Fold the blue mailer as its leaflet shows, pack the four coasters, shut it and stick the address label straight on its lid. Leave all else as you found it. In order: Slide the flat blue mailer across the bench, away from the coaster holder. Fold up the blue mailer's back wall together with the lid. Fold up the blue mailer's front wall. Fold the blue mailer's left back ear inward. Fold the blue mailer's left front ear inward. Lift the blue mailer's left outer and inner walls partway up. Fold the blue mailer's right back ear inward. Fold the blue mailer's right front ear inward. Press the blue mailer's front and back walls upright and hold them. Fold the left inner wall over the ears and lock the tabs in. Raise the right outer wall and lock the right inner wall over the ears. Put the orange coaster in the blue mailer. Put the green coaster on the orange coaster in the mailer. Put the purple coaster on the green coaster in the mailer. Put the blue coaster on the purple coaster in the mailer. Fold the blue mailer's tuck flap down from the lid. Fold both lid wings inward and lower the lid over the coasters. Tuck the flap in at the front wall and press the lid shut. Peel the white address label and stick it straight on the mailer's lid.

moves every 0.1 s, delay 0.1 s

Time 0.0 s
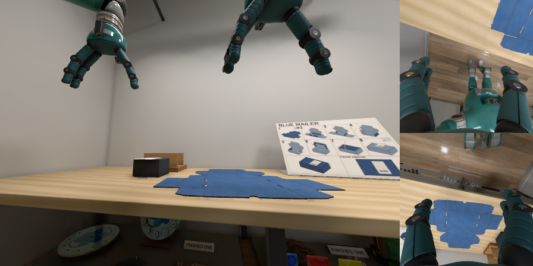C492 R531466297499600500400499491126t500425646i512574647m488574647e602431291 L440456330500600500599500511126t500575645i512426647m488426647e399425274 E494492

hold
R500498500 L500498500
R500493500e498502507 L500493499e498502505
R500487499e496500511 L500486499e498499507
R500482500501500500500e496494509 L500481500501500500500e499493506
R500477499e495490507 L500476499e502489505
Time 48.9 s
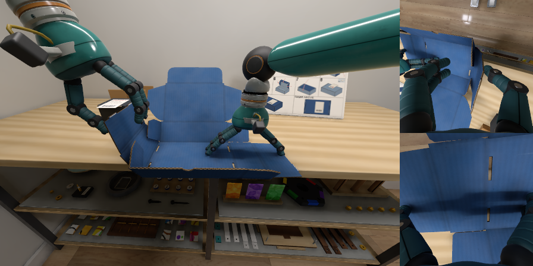C530 R535562327499600491400499507126t500398625i512602629m488602628e586487281 L469527310525597502403525494060t500539645i512462646m488462647e391489269 E500530

L535500499499500505500
L533501500500500503500
L521501500500500502500
L507500500
Lt500498500
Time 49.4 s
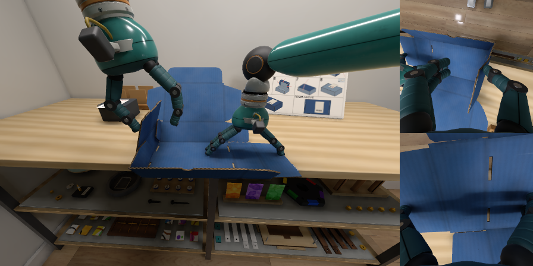C530 R535562327499600491400499507126t500398625i512602629m488602628e586487281 L479527309520598501402520494060t500540645i512462646m488462647e403489277 E500530

L497500501500500499500
L480500502500500495500
L461500502500500491500
L450499501501500489500
Rt500502502 L451495501501500490500
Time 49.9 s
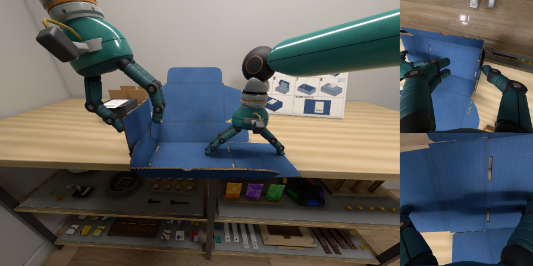C530 R535562327499600491400500507126t500398625i512602629m488602628e587487281 L463526310533595502406533494059t500538645i512462646m488462647e390490267 E500530

L457487504501501492500
L468481507500503497500t500501500
L491482513499505510500
L513486516499507521500
L516491512500505517500
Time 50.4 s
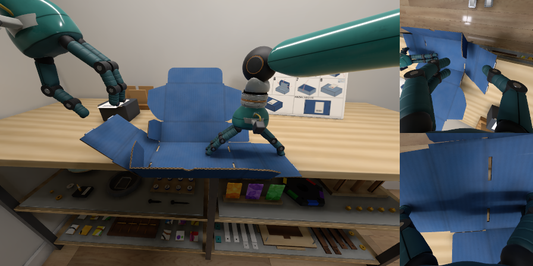C530 R535562327499600491400500507126t500398626i512602629m488602629e587487281 L455518314524597500403524501060t500539645i512462646m488462647e388483268 E500530

L507497505500502507500
L499501500
hold
R503505498499500497500t500505504i500496503m500491506 L503502502500500501500
R505490498498505500500t500512510i500487508m500485509 L516510507500500504500
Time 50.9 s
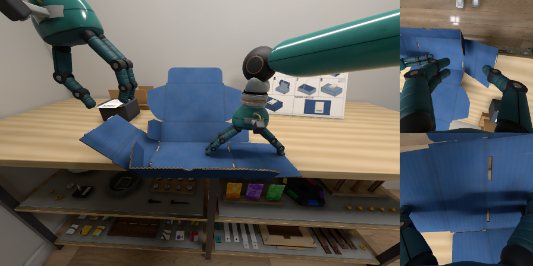C530 R535562327499600491400499507126t500398626i512602629m488602629e587487281 L457518315517599499402517503060t500539645i512462646m488462647e391481271 E500530

R508473498496512504500i500487509m500486509 L529519511500500507500
R511467500496520511500t500512510i500488508m500488508 L536523513500500509500
R514473499495525515500t500511509i500490507m500488508 L536525513501500509500
R515479498494527517500t500512508i500487508m500488508 L532530511501499507500
R514479499495527518500t500514508i500486508m500488507e537499478 L526534510500500505500
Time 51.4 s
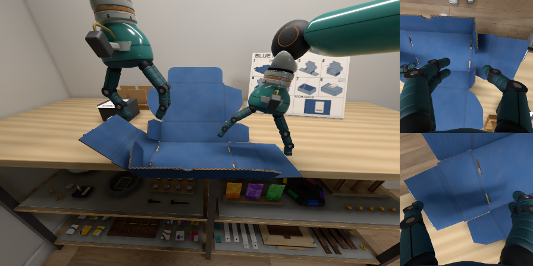C530 R540548326474596488412481543126t500416641i512584641m488582642e601485275 L473530321503600500400503503060t500539645i512462646m488462647e410485281 E500530

R514480499495528519500t500514505i500486506m500488505e536499475 L517540509
R514482500493528518500i500488503m500488502e532502475 L510543506500500500500
R511487503490527516500t500506501i500490501m500490501 L505543504
R509493506486526514500i500488500m500488500 L503543503
R507496511482525513500t500502500i500488500m500488500 L502531503
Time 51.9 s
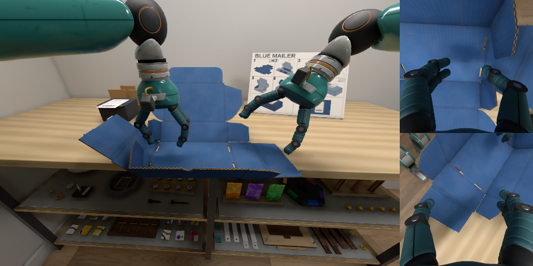C530 R546538328440580498458471586115t500430646i512563647m488562647e615486264 L479553325501600499400501503060t500539645i512462646m488462647e418495281 E500530

R506501513480525512500t500507500i500488500m500488500 L501521501
R504505514478523510500t500510500i500488500m500488500 L500516499e499504498
R504505515477522510500t500510500i500488500m500488500 L500514499
R502505515478522510500t500509499i500488500m500488500 L500508500
R503507515478523510500t500508499i500488500m500488500 L500508500500500499500
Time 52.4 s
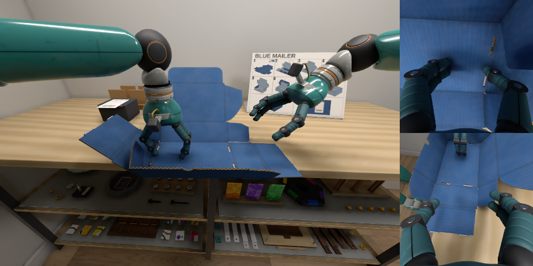C529 R548540335425566498498502600088t500442646i512547647m488546647e611492265 L479558325501600500400501503060t500539645i512463646m488462646e419497281 E500530

R504506516477523510500t500509500i500495500m500495500 L499508500
R504505516477523510500t500510500i500495500m500495500
R503505516478522510500t500510500i500497500e494506502 Lt500499501
R501507516478521509500t500510500 Li500499500
R497513518481519508500t500503500i500496500m500496500 Li500499501
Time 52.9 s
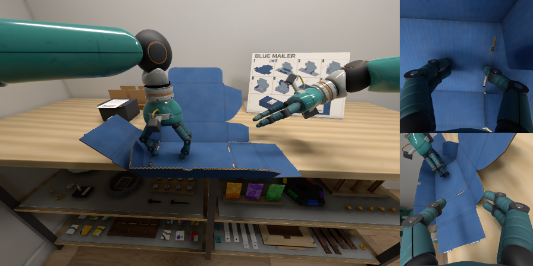C529 R549543344414550508536548580065t500457646i512539647m488539647e607496267 L479558325501600501400501503060t500540645i512463646m488462646e419497281 E500530

R492520518485516507500t500513498i500488498m500488498 Lt500499502i500498501
R493514512491509504500t500502500i500499500m500499500 Lm500499501
Rt500512498i500494499m500494499
Rt500498501i500506501m500506501
Lm500500499
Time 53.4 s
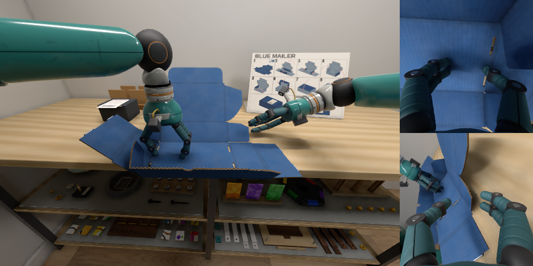C529 R547548348412547513541559570052t500465645i512534646m488534646e602500269 L479558325500600501400500503060t500539646i512462647m488462647e419497281 E500530

Rt500495501
hold
R500501502
R500501503 Li500499500
Lm500500501
Lt500500501
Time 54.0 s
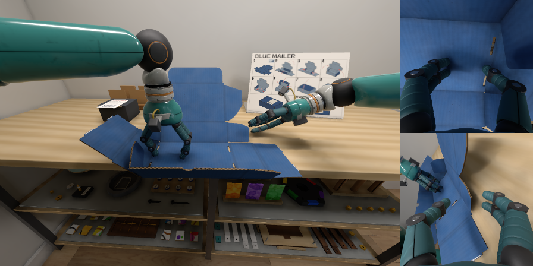C529 R547548348412547513541558570060t500461646i512538647m488537647e601500269 L479558325500600500400500503060t500539646i512462647m488462646e419497281 E500530

Lt500500499
Lt500500499
R491501500500501500500 L499508500
R476503499 L499506500t500499501
R471503490
R478501476500500499500 L499505500
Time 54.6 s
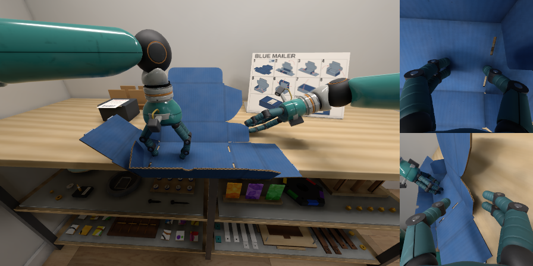C530 R541548348412547513542558570060t500461646i512538647m488537647e602502268 L479558325501600500400501503060t500539645i512462647m488462647e419497281 E500530

R486495468500502499500e533496477
R486489468500504500500e533491477 Li500501500
R479486473500505501500e524489483
R469487480500507501500 Lm500501500
R463491489499508500500 Lm500501499
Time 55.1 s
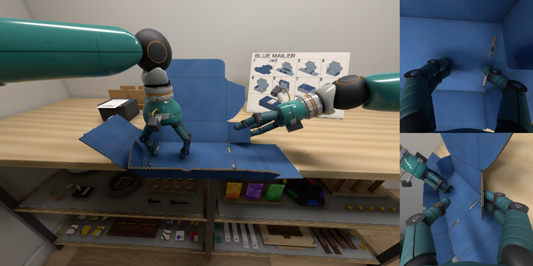C530 R529543333415547521548557566061t500461646i512540647m488539647e616498258 L479558325501600500400501503060t500539646i512462647m488462647e419497281 E500530

R461498498499508500500i500498500
R463506508500506501500
R468514516500504501500i500496500 Lm500499500
R478514516500502500500
R490507509
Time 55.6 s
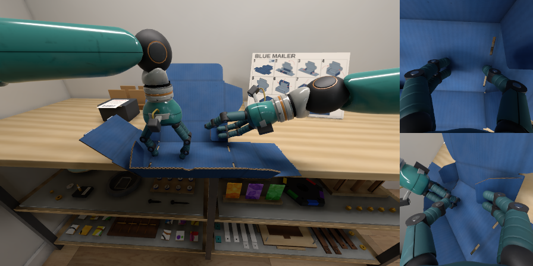C530 R511546337417547530554558561060t500461646i512537647m488538647e607499266 L479558325500600500400500503060t500539646i512462647m488462646e419497281 E500530

hold
hold
Ri500501500
Ri500502500
hold
Ri500503500
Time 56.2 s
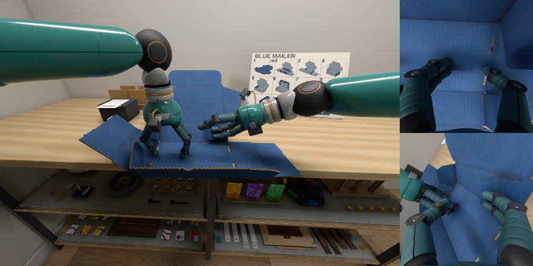C530 R511547337417547530554558561059t500461646i512536647m488538647e607499266 L479558325500600500400500503060t500539646i512462647m488462646e419497281 E500530

R510497496500499500500
R528489487500497500500i500503500
R543487485500493500500
R551492490500490500500e522498480
R552499495502488500500i500499500e515500484
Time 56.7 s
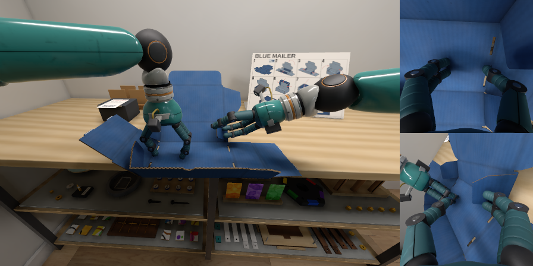C529 R527543332415547522549557565061t500461646i512539647m488538647e616498258 L479558325500600501400500503060t500539646i512462647m488462646e419497281 E500530

R549503495505487499500i500499500 Lt500500499
R537506490512486498500
R521509483520483496500
R509510477526480495500 Li500499500
R505510476528480495500 Lt500499501
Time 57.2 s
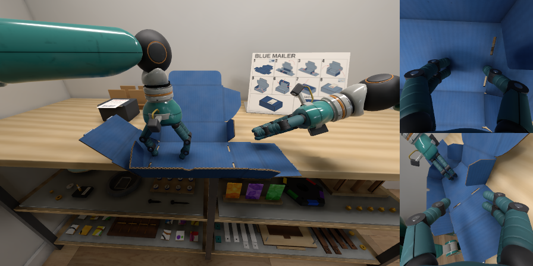C530 R544546324413549510529533590060t500461646i512538647m488538647e621500250 L479558325501600500400501503060t500540644i512463646m488462646e419497281 E500530

R505511476528480495500
R506511475528479495500e508503486
R506511476528479495500e509502485 L500505500
R505511477527480495500e508502485 Lt500500501
R495510480524483496500
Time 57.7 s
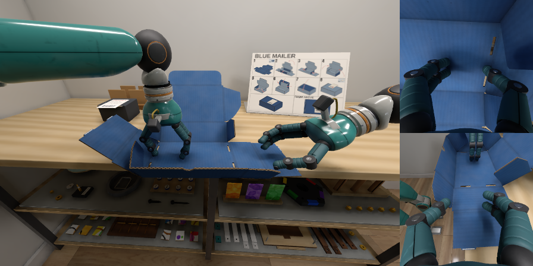C530 R546551311415553504496486599060t500461646i512538647m488538647e626502242 L479558325501600500400501503060t500539645i512462646m488462646e419497281 E500530

R477506487518487497500
R470500501512491498500 Lt500499501
R477489520510493499500
R484484528512491500500
R483483527518488500500
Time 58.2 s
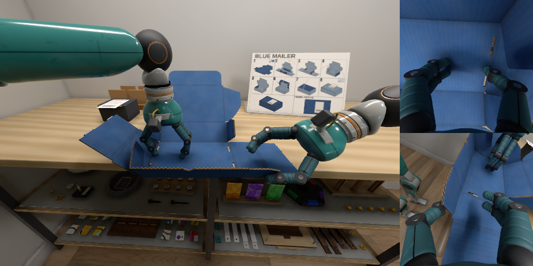C530 R536549313417556502473457586061t500460646i512538647m488538647e621505248 L479558325500600500400500503060t500539646i512462646m488462646e419497281 E500530

R478484520522486500500
R473486512524485499500
R468491505521486499500t500502500e486501515
R464495498516489500500e486502513
R464502490509494500500t500503500
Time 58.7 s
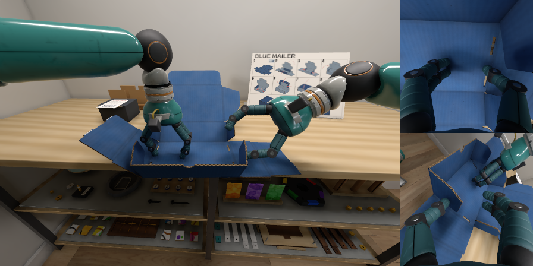C530 R523543319418557503455432557062t500459646i512538647m488538647e612506257 L479558325500600500400500503060t500539646i512462646m488462646e419497281 E500530

R467508482504498500500
R476509482
R489505490
hold
hold
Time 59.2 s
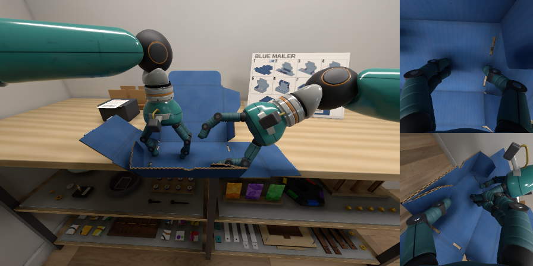C530 R511546312417556503453428551059t500463646i512538647m488538647e610509257 L479558325500600500400500503060t500539646i512462646m488462646e419497281 E500530

Rt500499500 Lt500499500
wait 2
Rt500498500
R510499507498501500500
R526495518495503500500
R541494522490507500500
R549498517484511501500
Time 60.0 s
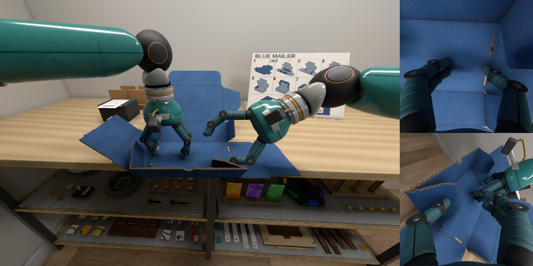C530 R521544318418556503456433559060t500461646i512538647m488538647e613507256 L479558325500600500400500503060t500539645i512462646m488462646e419497281 E500530

R551504510479513501500e518490489
R553506506477515500500e518488488
R541505504482512500500e513491490
R519502502492506500500
hold
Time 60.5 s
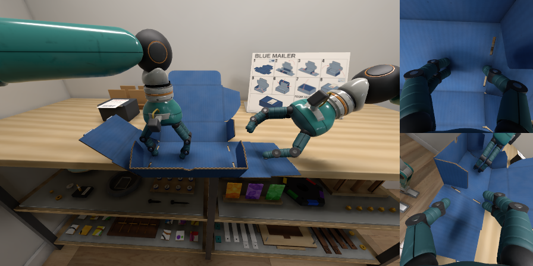C530 R543545321417556503472455585061t500461646i512538647m488538647e620502251 L479558325500600500400500503060t500539645i512462646m488462646e419497281 E500530

Lt500498501
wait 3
R500501500
hold
hold
Lt500499500
hold
R499501501499500500500t500496500i500504500m500504500 L502504500t500502500i500497500m500497500
R498504505495501501500t500487500i500513500m500513500 L513497500t500503500
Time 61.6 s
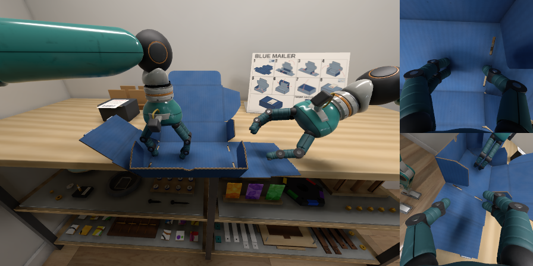C530 R543546320417556503472455585061t500461646i512538647m488538647e620503251 L479558325500600500400500503060t500539645i512462646m488462646e419497281 E500530

R497507509490502501500t500480500i500521500m500521500 L527490500
R497508511488502501500t500474500i500521500m500522500 L540490501500499499500t500502500
R497509510488502501500t500476500i500522500m500522500 L545497501t500501500
R497510510488502501500t500472493i500525494m500525494 L540506500
R497510510488502501500t500474488i500531487m500530487 L530510500
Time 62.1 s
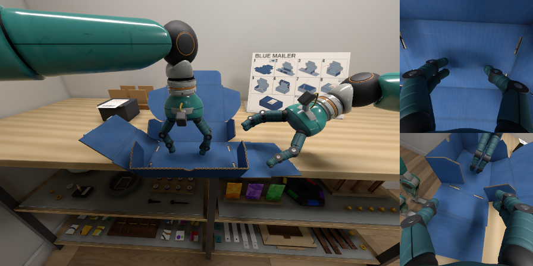C530 R541550325416554495476473593126t500426645i512569647m488570647e612505258 L498556325501600500400501502065t500542646i512459646m488460646e436496284 E500530

R496510510489502501500t500472481i500533482m500532482 L517514500500499499500
R496510510489502501500t500480484m500524485 L506514500
R497510510488502501500m500514491 L500513500
R497511511488502501500
R497511512488502500500 Lt500497501
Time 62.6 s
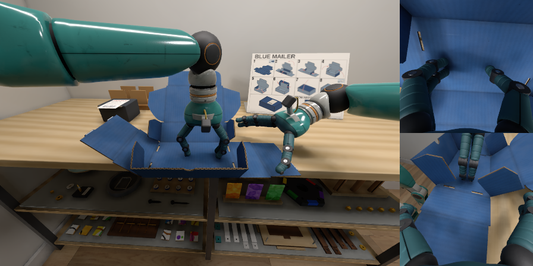C529 R540554330414550487480491598126t500399626i512601629m488601629e599507268 L503559326501600501400501501068t500545645i512459646m488460646e441497284 E500530

R497509512489502500500 Lt500496501
R498505508 Lt500495501m500499501
R499501504498500500500 Li500499501
Lt500494501m500499501
hold
